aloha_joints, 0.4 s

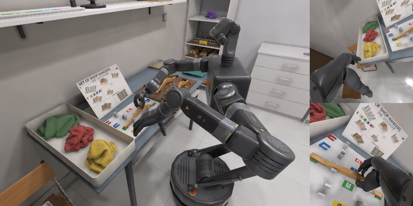R joints 80 20 -89 98 39 -96 101, 521 -50 101, 1 0 -100, 91 -41 1, 26, tips 14 26 125, 24 67 125, 6 67 125, -10 40 62, -22 40 56. L joints 65 101 -41 131 87 -71 36, 356 382 294, 0 0 -100, -100 0 0, 96, tips 15 12 123, 21 -106 124, 4 -106 125, -13 -107 122, -28 -104 102. Torso joints 250. Base. Camera 250 896 806, 14 -81 -57, -99 -17 0
[1.135, 1.762, -0.711, 2.291, 1.513, -1.237, 0.628, 1.00, 0.015, 0.012, 0.123, 0.021, -0.106, 0.124, 0.004, -0.106, 0.125, -0.013, -0.107, 0.122, -0.028, -0.104, 0.102, 1.402, 0.345, -1.557, 1.715, 0.687, -1.674, 1.769, 0.27, 0.014, 0.026, 0.125, 0.024, 0.067, 0.125, 0.006, 0.067, 0.125, -0.010, 0.040, 0.062, -0.022, 0.040, 0.056, 0.250, 0.000, 0.000, 0.000]

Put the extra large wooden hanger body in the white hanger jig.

[1.137, 1.759, -0.706, 2.292, 1.515, -1.244, 0.630, 1.00, 0.015, 0.012, 0.123, 0.021, -0.106, 0.124, 0.004, -0.106, 0.125, -0.013, -0.107, 0.122, -0.028, -0.104, 0.102, 1.463, 0.457, -1.520, 1.816, 0.751, -1.697, 1.728, 0.29, 0.015, 0.025, 0.125, 0.024, 0.069, 0.125, 0.006, 0.068, 0.125, -0.010, 0.040, 0.065, -0.021, 0.039, 0.059, 0.249, 0.000, 0.000, 0.000]
